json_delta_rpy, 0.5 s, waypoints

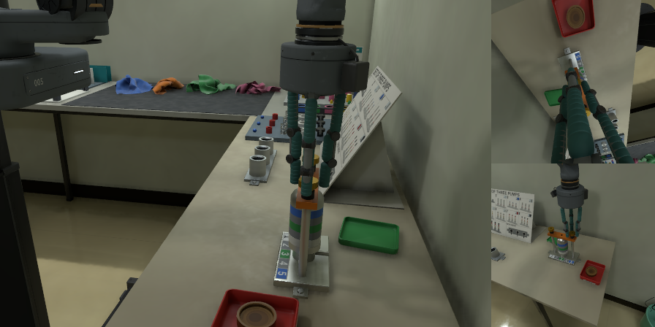R 651 -109 184, 0 0 -100, -91 -43 0, 35. Base. Camera 658 -694 429, -17 92 -36, 98 18 1

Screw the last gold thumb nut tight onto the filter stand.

{"arm": {"position": {"x": -0.2, "y": -0.4, "z": -0.7}, "rotation": {"roll": 0.2, "pitch": 0.0, "yaw": 68.8}}, "base": {"forward": 0.0, "left": -0.5, "turn_left": 0.0}}
